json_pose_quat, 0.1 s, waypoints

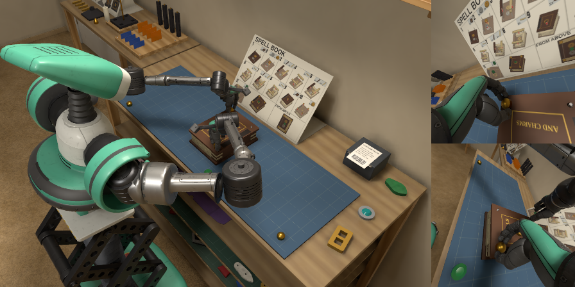R 454 -74 91, 1 -2 -100, 45 89 -2, 24, tips 16 28 124, 24 66 126, 7 68 125, -10 41 58, -22 41 52. L 632 50 91, -1 1 -100, -88 -48 0, 26, tips 15 -27 124, 24 -67 125, 6 -67 125, -10 -41 62, -21 -39 58. Base. Camera -193 -859 1081, 46 56 -70, 77 -63 0
{"right": {"position": [0.454, -0.074, 0.091], "rotation": [0.007, 0.230, 0.973, -0.011], "gripper": 0.024, "thumb": [0.016, 0.028, 0.124], "index": [0.024, 0.066, 0.126], "middle": [0.007, 0.068, 0.125], "ring": [-0.010, 0.041, 0.058], "little": [-0.022, 0.041, 0.052]}, "left": {"position": [0.632, 0.050, 0.091], "rotation": [0.002, -0.861, 0.509, 0.006], "gripper": 0.026, "thumb": [0.015, -0.027, 0.124], "index": [0.024, -0.067, 0.125], "middle": [0.006, -0.067, 0.125], "ring": [-0.010, -0.041, 0.062], "little": [-0.021, -0.039, 0.058]}, "base": [0.000, 0.000, 0.000]}

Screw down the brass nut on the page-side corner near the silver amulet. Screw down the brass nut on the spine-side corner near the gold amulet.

{"right": {"position": [0.455, -0.074, 0.091], "rotation": [0.007, 0.071, 0.997, -0.004], "thumb": [0.015, 0.027, 0.125], "index": [0.024, 0.063, 0.125], "middle": [0.007, 0.065, 0.125], "ring": [-0.010, 0.040, 0.066], "little": [-0.021, 0.039, 0.060]}, "left": {"rotation": [0.006, -0.933, 0.360, 0.010], "gripper": 0.023, "thumb": [0.015, -0.029, 0.124], "index": [0.024, -0.065, 0.125], "middle": [0.006, -0.065, 0.125], "ring": [-0.010, -0.040, 0.066], "little": [-0.021, -0.039, 0.060]}}
